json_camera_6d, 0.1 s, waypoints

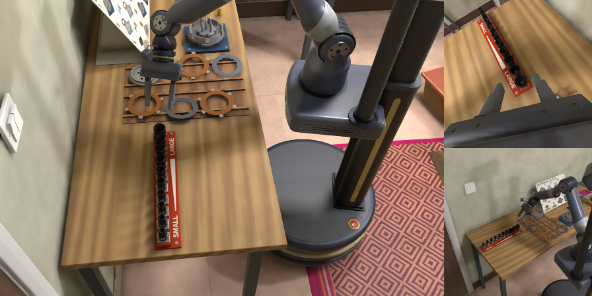R -182 -128 1258, -12 97 22, -99 -14 9, 56. Base. Camera 1045, 1 -62 -79
{"arm": {"position": [-0.182, -0.128, 1.258], "rotation": [-0.113, 0.208, -0.972, -0.987, -0.139, 0.085], "gripper": 0.056}, "base": [0.000, 0.000, 0.000]}

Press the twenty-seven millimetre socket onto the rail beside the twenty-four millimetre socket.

{"arm": {"position": [-0.179, -0.160, 1.252], "rotation": [-0.117, 0.208, -0.971, -0.987, -0.133, 0.090], "gripper": 0.056}, "base": [0.001, 0.000, 0.000]}
